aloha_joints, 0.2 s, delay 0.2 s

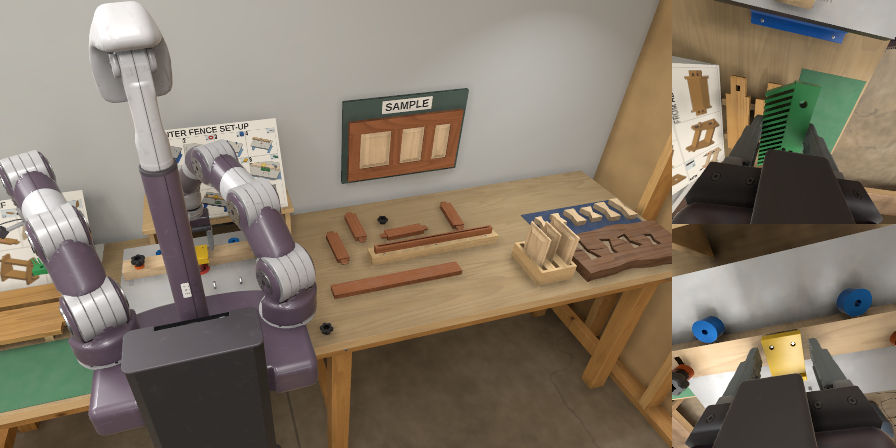R joints -23 43 24 67 1 45 24, 510 3 217, 0 1 -100, -2 -100 -1, 68. L joints 24 35 23 74 -1 47 -114, 493 382 261, 0 1 -100, -100 1 0, 57. Torso joints 858. Base. Camera -715 -66 1173, 77 -23 -60, -28 -96 1
[0.414, 0.619, 0.403, 1.289, -0.014, 0.821, -1.984, 0.61, -0.400, 0.750, 0.425, 1.175, 0.009, 0.786, 0.411, 0.72, 0.858, 0.000, 0.000, 0.000]

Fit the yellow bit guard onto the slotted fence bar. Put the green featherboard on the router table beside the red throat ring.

[0.413, 0.620, 0.402, 1.288, -0.015, 0.822, -1.983, 0.50, -0.301, 0.614, 0.434, 1.272, 0.009, 0.814, 0.312, 0.72, 0.858, 0.000, 0.000, 0.000]
